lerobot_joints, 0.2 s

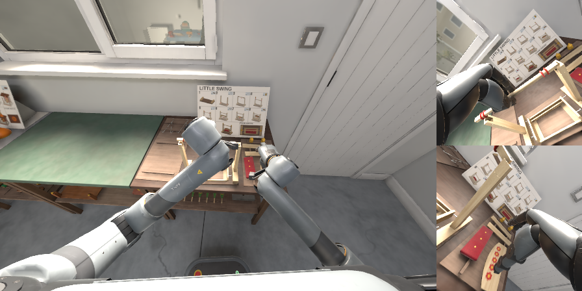R joints -6 31 -28 129 -14 -69 37, 505 -213 894, 26 -17 -95, 96 3 26, 94, tips 17 -8 123, 29 102 125, 6 102 125, -13 40 66. L joints 28 14 -44 121 -10 -100 44, 523 20 1009, 21 9 -97, -97 9 -21, 6, tips 17 -35 124, 24 -57 125, 6 -58 124, -14 -43 56. Torso joints 663. Base. Camera 129 -3 1416, 67 -3 -74, -4 -100 0
{"right_j1.pos": -6.2, "right_j2.pos": 31.2, "right_j3.pos": -27.8, "right_j4.pos": 128.5, "right_j5.pos": -14.0, "right_j6.pos": -69.0, "right_j7.pos": 37.3, "right_grip.pos": 98, "right_thumb_x.pos": 16.7, "right_thumb_y.pos": -8.5, "right_thumb_z.pos": 123.2, "right_index_x.pos": 28.6, "right_index_y.pos": 101.7, "right_index_z.pos": 125.0, "right_middle_x.pos": 5.6, "right_middle_y.pos": 101.6, "right_middle_z.pos": 124.7, "right_ring_x.pos": -13.1, "right_ring_y.pos": 40.2, "right_ring_z.pos": 66.5, "left_j1.pos": 28.0, "left_j2.pos": 13.7, "left_j3.pos": -44.1, "left_j4.pos": 121.4, "left_j5.pos": -10.3, "left_j6.pos": -100.4, "left_j7.pos": 43.8, "left_grip.pos": 6, "left_thumb_x.pos": 17.1, "left_thumb_y.pos": -35.0, "left_thumb_z.pos": 123.5, "left_index_x.pos": 24.4, "left_index_y.pos": -57.2, "left_index_z.pos": 124.6, "left_middle_x.pos": 5.6, "left_middle_y.pos": -57.8, "left_middle_z.pos": 123.8, "left_ring_x.pos": -13.6, "left_ring_y.pos": -43.1, "left_ring_z.pos": 56.2, "t1.pos": 662.9, "forward.pos": 0.0, "left.pos": 0.0, "turn_left.pos": 0.0}

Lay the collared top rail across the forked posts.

{"right_j1.pos": -6.2, "right_j2.pos": 31.2, "right_j3.pos": -27.8, "right_j4.pos": 128.5, "right_j5.pos": -14.0, "right_j6.pos": -69.0, "right_j7.pos": 37.3, "right_grip.pos": 97, "right_thumb_x.pos": 16.8, "right_thumb_y.pos": -8.7, "right_thumb_z.pos": 123.8, "right_index_x.pos": 28.1, "right_index_y.pos": 100.8, "right_index_z.pos": 125.0, "right_middle_x.pos": 5.6, "right_middle_y.pos": 101.8, "right_middle_z.pos": 124.7, "right_ring_x.pos": -13.3, "right_ring_y.pos": 40.5, "right_ring_z.pos": 66.9, "left_j1.pos": 28.4, "left_j2.pos": 13.0, "left_j3.pos": -43.6, "left_j4.pos": 120.5, "left_j5.pos": -9.1, "left_j6.pos": -100.7, "left_j7.pos": 43.4, "left_grip.pos": 0, "left_thumb_x.pos": 18.8, "left_thumb_y.pos": -47.5, "left_thumb_z.pos": 119.7, "left_index_x.pos": 23.5, "left_index_y.pos": -49.7, "left_index_z.pos": 121.8, "left_middle_x.pos": 5.6, "left_middle_y.pos": -53.4, "left_middle_z.pos": 121.9, "left_ring_x.pos": -13.5, "left_ring_y.pos": -43.2, "left_ring_z.pos": 56.3, "t1.pos": 662.9, "forward.pos": 0.0, "left.pos": 0.0, "turn_left.pos": 0.0}
